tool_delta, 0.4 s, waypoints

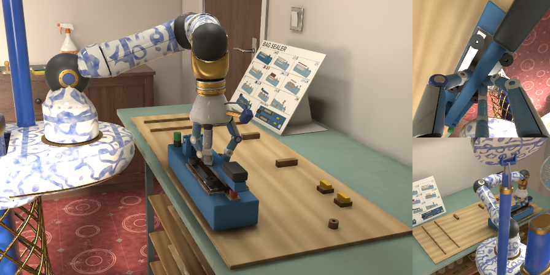R 20 355 893, 5 100 2, -94 5 -33, 15, tips 0 -27 146, 6 8 143, -7 8 143. Base. Camera 470, 1 32 95, 100 -2 0

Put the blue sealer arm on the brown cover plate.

R500500503501500500486t500516493i492491493m508491494
